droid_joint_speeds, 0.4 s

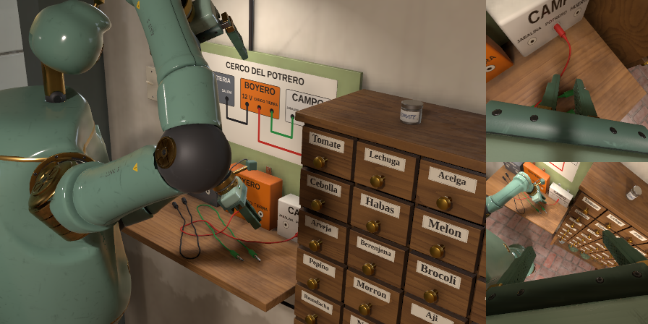R joints 133 52 -55 116 -103 122 -36, 293 -173 616, 53 42 -73, 84 -36 41, 110. L joints 16 6 -3 110 50 -104 20, 514 205 95, 56 -22 -80, -36 -93 0, 24. Torso joints 427. Base. Camera 34 -1157 849, 29 88 -37, 95 -31 1

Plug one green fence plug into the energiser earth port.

[0.00, 0.00, 0.00, 0.00, 0.00, 0.00, 0.00, 0.00, -0.15, 0.33, 0.12, 0.09, 0.79, -0.12, -0.52, 0.78, 0.000, 0.000, 0.000, 0.000]
